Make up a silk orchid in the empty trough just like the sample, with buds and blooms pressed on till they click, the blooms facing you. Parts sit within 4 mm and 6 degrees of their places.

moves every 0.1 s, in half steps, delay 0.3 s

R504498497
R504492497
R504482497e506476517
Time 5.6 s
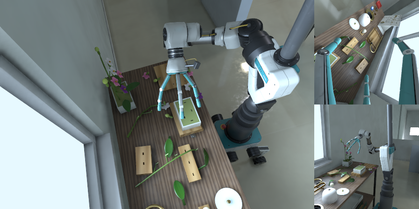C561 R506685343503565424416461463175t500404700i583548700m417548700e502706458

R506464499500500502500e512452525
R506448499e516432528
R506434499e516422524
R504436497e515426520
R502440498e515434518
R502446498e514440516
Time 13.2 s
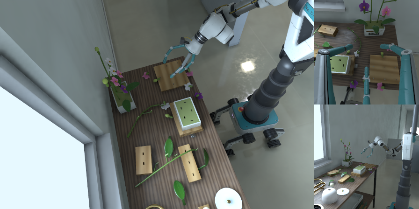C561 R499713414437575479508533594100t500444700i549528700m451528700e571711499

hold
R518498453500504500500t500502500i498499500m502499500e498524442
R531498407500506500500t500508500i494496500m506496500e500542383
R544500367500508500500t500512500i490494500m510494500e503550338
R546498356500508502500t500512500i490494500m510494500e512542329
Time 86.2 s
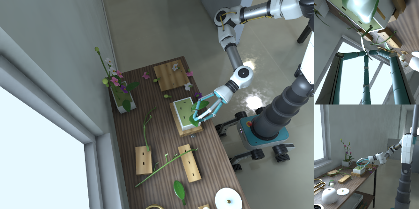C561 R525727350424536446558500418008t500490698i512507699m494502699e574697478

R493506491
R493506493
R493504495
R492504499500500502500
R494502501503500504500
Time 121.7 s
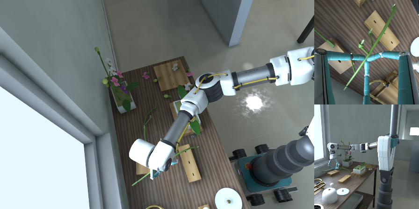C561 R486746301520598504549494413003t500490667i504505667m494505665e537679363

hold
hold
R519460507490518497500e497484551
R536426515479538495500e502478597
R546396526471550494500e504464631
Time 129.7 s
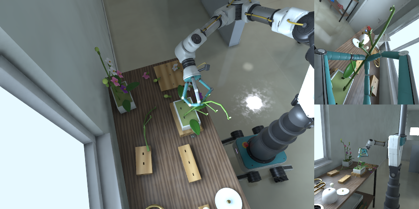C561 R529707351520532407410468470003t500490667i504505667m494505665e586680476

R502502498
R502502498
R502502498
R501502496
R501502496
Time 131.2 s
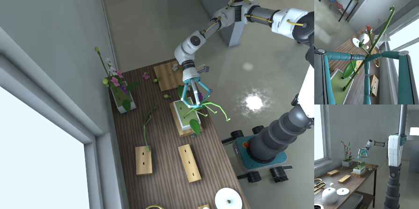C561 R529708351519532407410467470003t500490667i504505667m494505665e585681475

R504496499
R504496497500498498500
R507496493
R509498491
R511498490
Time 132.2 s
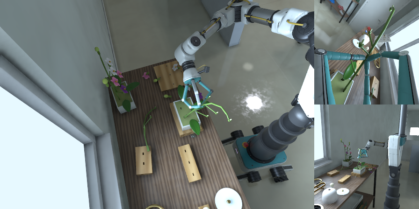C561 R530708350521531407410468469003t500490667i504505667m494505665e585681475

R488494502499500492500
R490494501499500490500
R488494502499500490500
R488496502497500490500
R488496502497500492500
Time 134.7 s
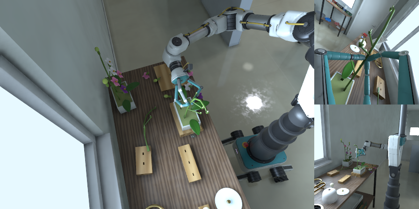C561 R518706353527518406405490471003t500490667i504505667m494505665e578687467

R488502502499500492500
R488502502499500492500
R488500502499500492500
R492502503499500494500
R496506503
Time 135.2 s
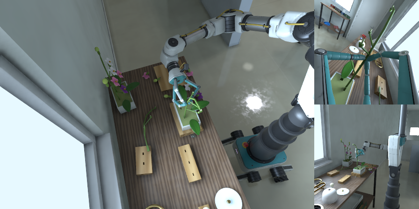C561 R515706354528515405404496471003t500490667i504505667m494505665e576689465

hold
hold
R502500498
hold
hold
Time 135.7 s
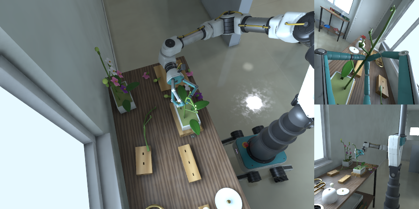C561 R513708354528513405404499472003t500490667i504505667m494505665e575690463

hold
hold
R504502499
R504506499498498500500
R504510499
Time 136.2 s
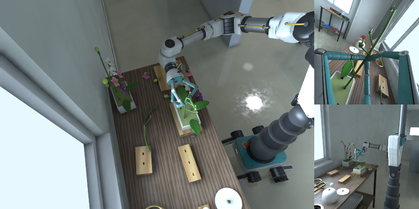C561 R513708354528513405404499472003t500490667i504505667m494505665e575690463

R504510497500498502500
R505508495
R507506495505500503500
R507506493
R507504493505500503500
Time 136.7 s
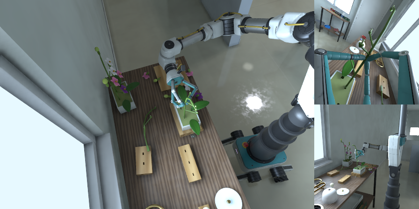C561 R513709354529513405404499471003t500490667i504505667m494505665e575691463

hold
R505500495
R504500497
hold
hold
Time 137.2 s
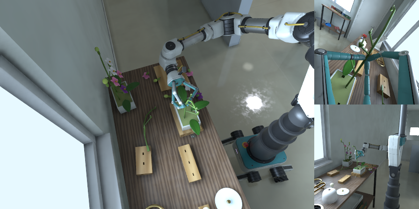C561 R514711354529516406404498470003t500490667i504505667m494505665e575691463

Rt500504498i496496498m503498499
Rt500501500i499499500m501499500
Rt500499500i501500500m499500500
Rt500499500i501500500m498501500
Rt500498499i502501499
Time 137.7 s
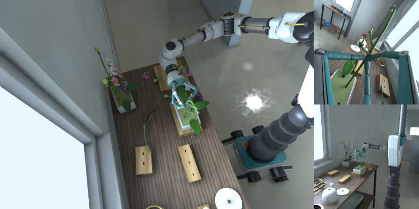C561 R514711353529516406404498470004t500490667i504505667m494505665e575691463

Rt500498500m497501500
Rt500493500i509504500m493503501
Rt500491500i515506500m490505501
Rt500494500i512505501m492504501
Ri505502501
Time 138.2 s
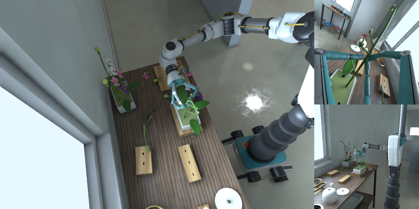C561 R514712353529516406405498470009t500487667i506506667m492506666e575691463

R501496504
R493492525i499499500
R488490546e500482512
R484486561
R485488563m499500501
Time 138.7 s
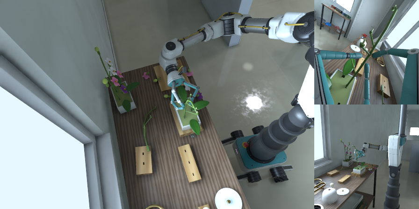C561 R514712354529516406405498470030t500479667i519512668m482511667e575691463

R487488552
R491492538
R495494519
hold
R502496500
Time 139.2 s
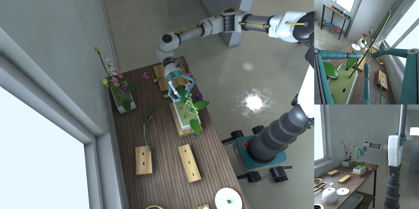C561 R511710366529516405404497471030t500479667i519511668m481511668e576687466

hold
hold
R481516495508498531500m501499500
R458536490517496560500t500504498i495497497m505497497
R439550484522492582500t500502500i498499500m502499500
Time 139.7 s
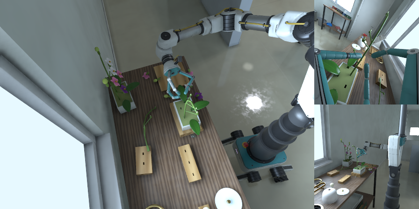C561 R510709368529516406404498470030t500479667i519511668m481511668e576687466

R435554481525488587500t500505498i495497498m505497497
R433556483528484587500t500499501i501500501m499501501e470500472
R435556483530480587500i501500501e472498474
R435556483532476584500e469498470
R435556481534472582500i501501501
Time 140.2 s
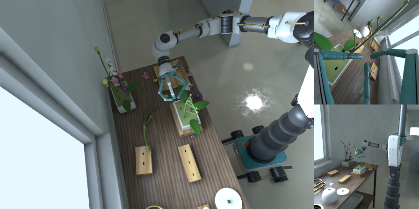C561 R500720366521539410416460463021t500483666i515509666m486508666e571688461

R435556481538468580500
R434558479539464577500
R434558479543460573500
R434558479544456569500
R434558479547452564500
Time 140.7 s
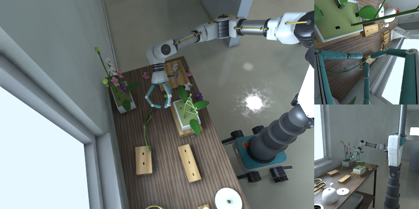C561 R486733364507564424455434440025t500481667i516510667m484510667e566688455

R434560479551450561500
R434560477553448557500
R436558477554446553500
R443554480551450543500
R449546483545456536500
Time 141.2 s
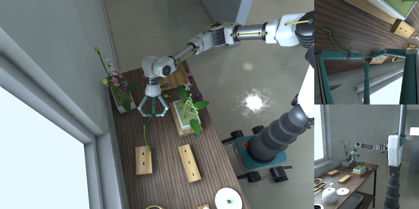C561 R470748361491585448511449415025t500481667i516510668m484510667e557689444

R462536487536466527500
R475526491527476518500
R487512496516486512500
R495504497
hold
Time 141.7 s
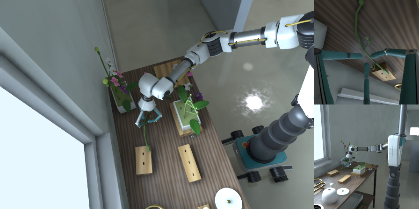C561 R457760359478594473552488416025t500481667i516510668m484510667e550689429

hold
hold
hold
hold
hold
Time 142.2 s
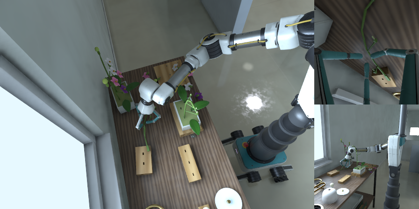C561 R455762359475594478558497419025t500481667i516510668m484510667e549689427

hold
hold
hold
R501510490
R497524482502500498500
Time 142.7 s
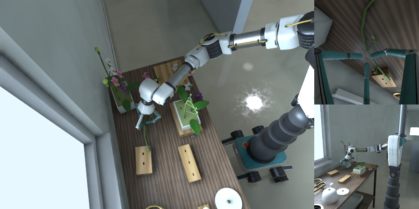C561 R455762359475594478558497418025t500481667i516510668m484510667e549689427

R497534478
R497534476
R499530482
R500526484
R498518488
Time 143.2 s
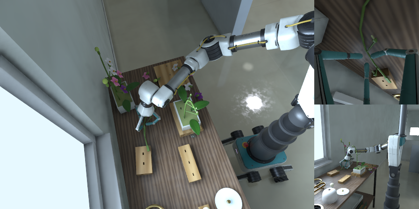C561 R454765357476595479558496418025t500481667i516510668m484510667e548690424

R499512492
R501504494
hold
hold
Rt500502500i498498500m502499500
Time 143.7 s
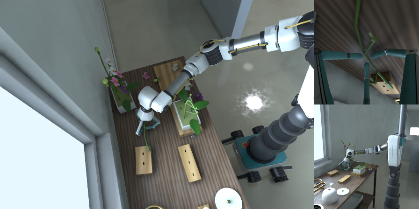C561 R453771354476595479558497419025t500481667i516510668m484510667e548692419

Rt500504500i496497500m504497500
Rt500505500
Rt500504500i496498500m504498500
Rt500504500i496498500m504498500
Rt500504500i496498500m504498500
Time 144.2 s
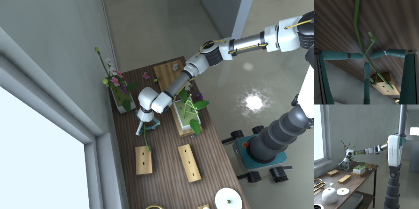C561 R453771354476595479558497418021t500483667i515508667m485509667e548692419

Rt500504500i496498500m504498500
Rt500505500i500500499m504498500
Rt500505500i500500499m504498500
Rt500505500m504498500
Rt500505500m504498500
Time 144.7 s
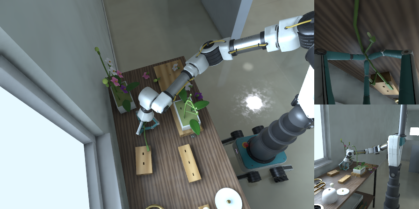C561 R453771354476595479558497418009t500489667i510506668m491505667e548692419

Rt500500499m501500499
Rt500502498i496498498m504498497
Rt500503497i493496497m506497496
R504494499i494497497m505497497
R504474499t500504498i493497497m506497497
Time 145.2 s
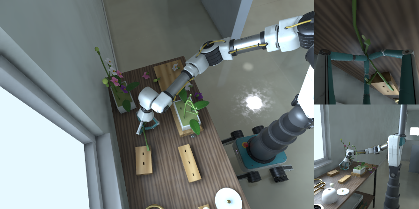C561 R453771354476595479558497418004t500495668i511506668m494504668e548692419

R504450501i493496496m507497496e495478519
R506432501t500505497i492495495
R507428503m507496495
R507440503
R506452501
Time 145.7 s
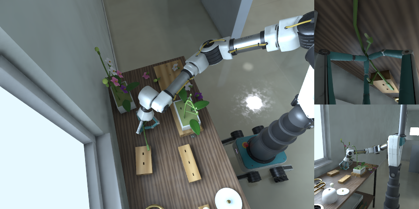C561 R453768354475595479558497418003t500495667i511506668m494503667e548691420

R506472499
R504484499
hold
hold
hold
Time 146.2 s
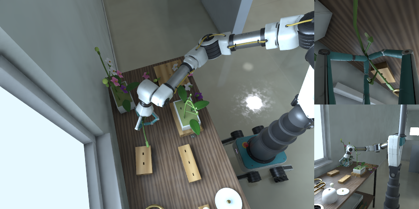C561 R454757355475595479558497418003t500495666i511506667m494502667e547687424

R514470510496480515500
R523442523492460529500
R533422536490446542500
R538416539491444548500
R538414537493444551500
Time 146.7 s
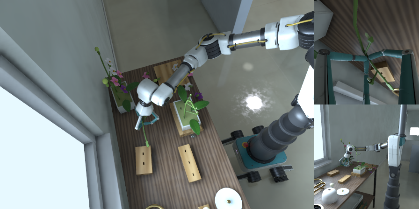C561 R454756355475594478560497420003t500495666i511506667m494502667e547686426

R537416535493444553500
R537414535496446555500
R537416535498450557500
R535416535500452559500
R535418533503456562500
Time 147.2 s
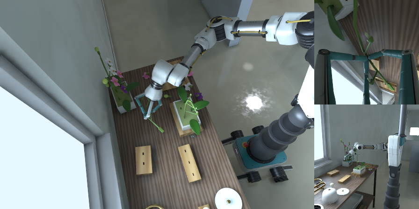C561 R460738362457580459584519449003t500495666i511506667m494502667e560684452

R535418533503458564500
R537422533505462566500
R543430532506466568500
R549442529508470568500
R554462523506474560500
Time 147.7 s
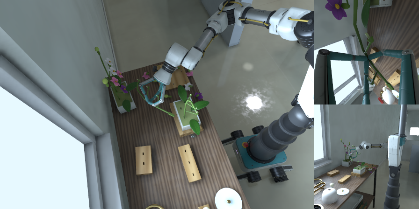C561 R466719368443559442580556478003t500495666i511506667m494502667e576677471

R555478514505480552500
R554488509504484546500
R553494507506486542500
R553500507506488542500
R554504509506490542500
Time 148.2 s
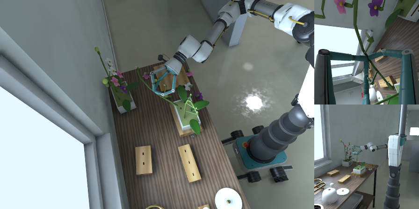C561 R474707374435534432549587496003t500495666i511506667m494502667e592674481

R554508511506492540500
R552514513506494540500
R550522511505494538500
R537528507502496530500
R525528505501498520500e547556473
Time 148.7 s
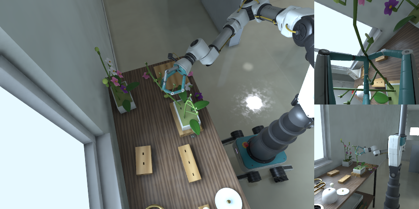C561 R485706375434517427521598504002t500495666i511506667m494502667e606687482

R512524500e527538480
R506518499e512520488
Re505508495
hold
hold
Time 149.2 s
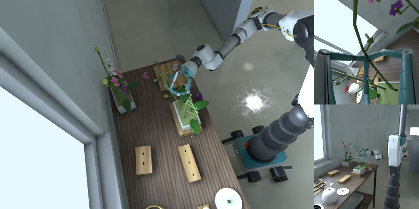C561 R492710377433506426501600506002t500495666i511506667m494502667e618700477

hold
hold
hold
hold
hold
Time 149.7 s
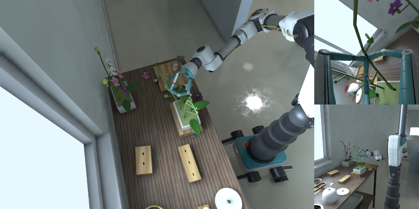C561 R492712377433505426501600506002t500495666i511506667m494502667e619701476

hold
R504498497502500500500
R503502495
R503506493
R503508492502498500500
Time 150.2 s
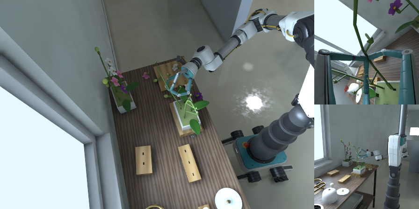C561 R492712377433505426501600506002t500495666i511506667m494502667e619701476

R503508492504498499500
R503506492
R503506492
R503504493
R501504494
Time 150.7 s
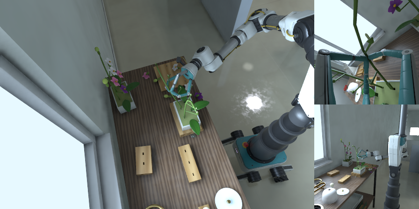C561 R493713376434507425502600508002t500495666i511506667m494502667e618701476

hold
R501502494
hold
R503502495
R503502495
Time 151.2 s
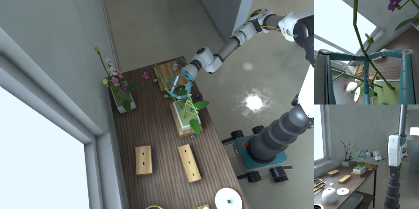C561 R493715375434507425502600508002t500495666i511506667m494502667e618702476

R503502495
R503500495
R503502495
R502498498
hold
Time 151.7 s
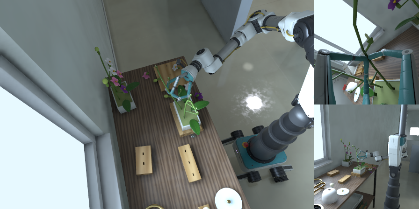C561 R493716375434507425502600508002t500495666i511506667m494502667e618702475

R502496500
hold
hold
hold
hold
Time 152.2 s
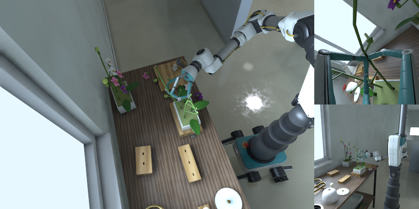C561 R493716374434508425502600509002t500495666i511505667m494502667e618702475

hold
R502498500
R500498502
R497498505
R495498505
